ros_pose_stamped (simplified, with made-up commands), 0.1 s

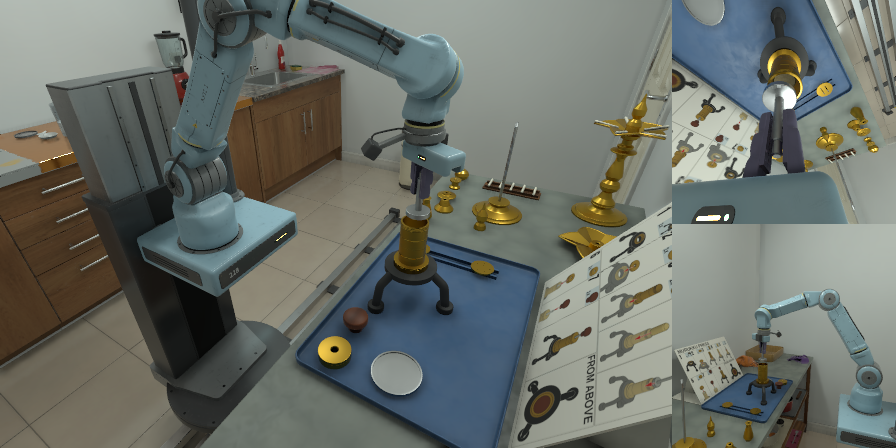R 588 64 260, 0 1 -100, -89 46 0, 11. Base. Camera 786 -509 552, -46 71 -52, 85 53 -3
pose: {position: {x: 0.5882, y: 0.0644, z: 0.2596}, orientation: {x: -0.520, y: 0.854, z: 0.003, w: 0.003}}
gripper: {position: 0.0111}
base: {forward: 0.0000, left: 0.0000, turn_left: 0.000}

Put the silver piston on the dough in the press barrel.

pose: {position: {x: 0.5837, y: 0.0679, z: 0.2592}, orientation: {x: -0.522, y: 0.853, z: 0.006, w: 0.001}}
gripper: {position: 0.0000}
base: {forward: 0.0000, left: 0.0001, turn_left: 0.000}
